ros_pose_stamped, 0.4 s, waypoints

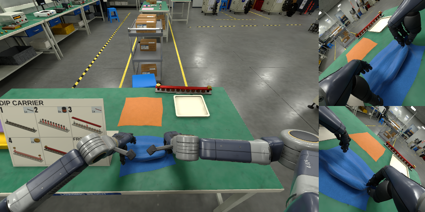R 436 -39 44, -1 4 -100, 99 17 0, 0, tips 15 38 123, 23 50 125, 4 53 124, -13 47 122, -27 49 109. L 428 138 44, -1 -4 -100, -96 28 0, 88, tips 15 5 125, 21 -98 125, 4 -99 125, -13 -99 122, -28 -96 106. Base. Head 0 43. Camera 116 0 613, 73 0 -68, 0 -100 0
right_pose: {position: {x: 0.4359, y: -0.0393, z: 0.0441}, orientation: {x: -0.645, y: -0.764, z: -0.011, w: 0.015}}
right_gripper: {position: 0.0000}
right_thumb: {thumb_x: 0.0146, thumb_y: 0.0381, thumb_z: 0.1231}
right_index: {index_x: 0.0235, index_y: 0.0498, index_z: 0.1254}
right_middle: {middle_x: 0.0038, middle_y: 0.0534, middle_z: 0.1236}
right_ring: {ring_x: -0.0126, ring_y: 0.0471, ring_z: 0.1217}
right_little: {little_x: -0.0274, little_y: 0.0486, little_z: 0.1095}
left_pose: {position: {x: 0.4281, y: 0.1376, z: 0.0440}, orientation: {x: 0.599, y: -0.801, z: 0.014, w: 0.015}}
left_gripper: {position: 0.0879}
left_thumb: {thumb_x: 0.0150, thumb_y: 0.0046, thumb_z: 0.1247}
left_index: {index_x: 0.0208, index_y: -0.0981, index_z: 0.1252}
left_middle: {middle_x: 0.0040, middle_y: -0.0985, middle_z: 0.1254}
left_ring: {ring_x: -0.0127, ring_y: -0.0987, ring_z: 0.1219}
left_little: {little_x: -0.0277, little_y: -0.0963, little_z: 0.1064}
base: {forward: 0.0000, left: 0.0000, turn_left: 0.000}
head: {pan: 0.000, tilt: 0.749}

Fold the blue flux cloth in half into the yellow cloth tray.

right_pose: {position: {x: 0.4358, y: -0.0394, z: 0.0440}, orientation: {x: -0.645, y: -0.764, z: -0.011, w: 0.015}}
right_thumb: {thumb_x: 0.0168, thumb_y: 0.0510, thumb_z: 0.1183}
right_index: {index_x: 0.0203, index_y: 0.0385, index_z: 0.1204}
right_middle: {middle_x: 0.0040, middle_y: 0.0531, middle_z: 0.1237}
right_little: {little_x: -0.0274, little_y: 0.0492, little_z: 0.1095}
left_pose: {position: {x: 0.4290, y: 0.1380, z: 0.0434}, orientation: {x: 0.599, y: -0.801, z: 0.010, w: 0.012}}
left_gripper: {position: 0.0638}
left_thumb: {thumb_x: 0.0150, thumb_y: -0.0064, thumb_z: 0.1247}
left_index: {index_x: 0.0208, index_y: -0.0840, index_z: 0.1253}
left_middle: {middle_x: 0.0041, middle_y: -0.0849, middle_z: 0.1255}
left_ring: {ring_x: -0.0126, ring_y: -0.0862, ring_z: 0.1219}
left_little: {little_x: -0.0277, little_y: -0.0814, little_z: 0.1093}
base: {forward: 0.0000, left: 0.0001, turn_left: 0.000}
head: {pan: 0.002, tilt: 0.750}
